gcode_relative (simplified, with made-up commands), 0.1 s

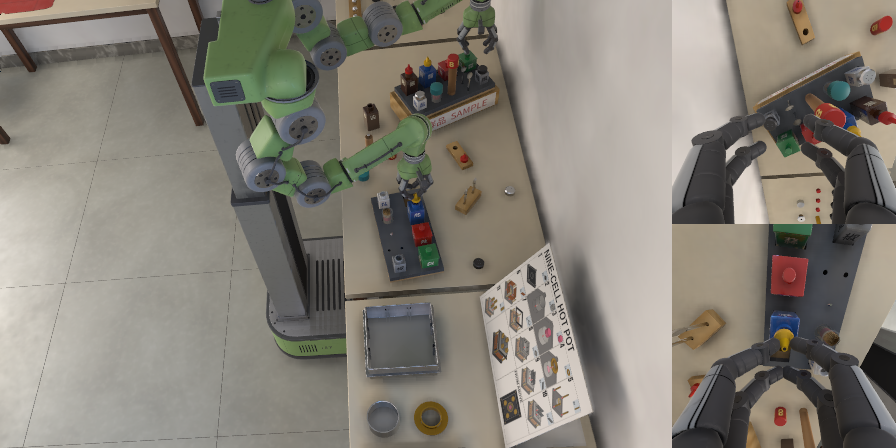R 356 -96 143, -1 0 -100, -97 -26 1, 9, tips 18 -11 147, 18 15 147, -18 4 146, -18 -7 146. L 591 335 284, 0 0 -100, -99 11 0, 42, tips 18 29 147, 18 -29 147, -18 -29 147, -18 29 147. Base. Camera 268 -1223 1612, -8 57 -82, 99 -2 -11

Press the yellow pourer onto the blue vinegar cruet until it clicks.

T1 G91 G1 X0.4 Y-0.3 Z-2.4 A0.0 B0.0 C0.0 S0.0
T2 G91 G1 X0.0 Y0.0 Z0.0 A0.0 B0.0 C0.0 S42.3
